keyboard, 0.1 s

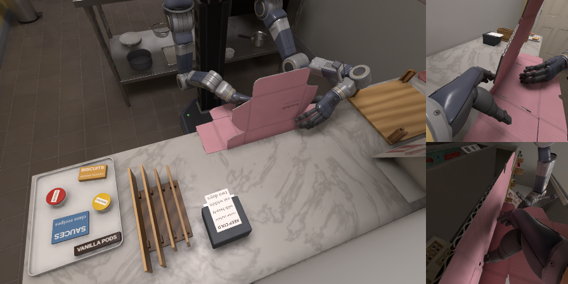R 182 732 587, 31 47 -82, 94 -4 33, 92, tips 15 -6 124, 21 100 126, 4 100 125, -12 101 122, -28 99 105. L 374 681 603, -63 75 21, 40 8 91, 96, tips 15 13 123, 20 -96 127, 4 -106 125, -13 -107 122, -28 -105 102. Base. Camera 1567, 2 83 55, 100 -3 0

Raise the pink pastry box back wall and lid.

R> x15 L> d4 r1 s11 i3 q3 j3
